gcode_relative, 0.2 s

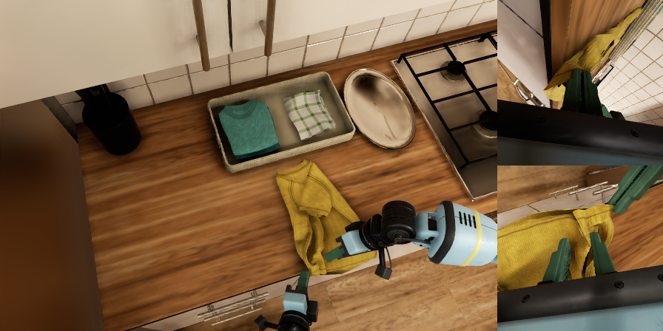R 578 50 975, -1 50 -86, -2 86 50, 27. L 553 137 955, 71 -51 -48, 57 2 82, 2. Base. Camera 448 320 1944, 40 -13 -91, -29 -96 1

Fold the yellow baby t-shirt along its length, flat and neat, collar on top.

T1 G91 G1 X-0.4 Y-21.1 Z7.9 A0.7 B0.0 C-2.1 S30.3
T2 G91 G1 X0.0 Y0.0 Z0.0 A0.0 B0.0 C0.0 S0.5
